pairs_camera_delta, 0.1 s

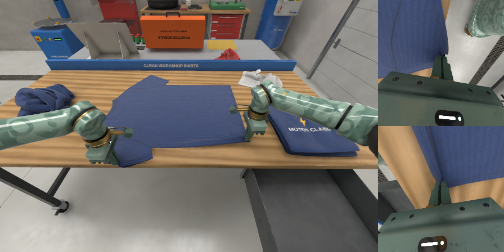R 245 47 631, 1 71 70, -1 -70 71, 4. L -265 124 539, 1 69 73, -1 73 -69, 2. Base. Head 0 46. Camera 1333, 0 -70 -72

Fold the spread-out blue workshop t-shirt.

R: position x=+0 y=+16 z=-17 rotation rx=-0.5 ry=+0.0 rz=+0.0 grip=-2 | L: position x=+0 y=+14 z=-17 rotation rx=-0.2 ry=+0.0 rz=+0.0 grip=-2 | base forward=+0 left=+0 turn_left=+0.0
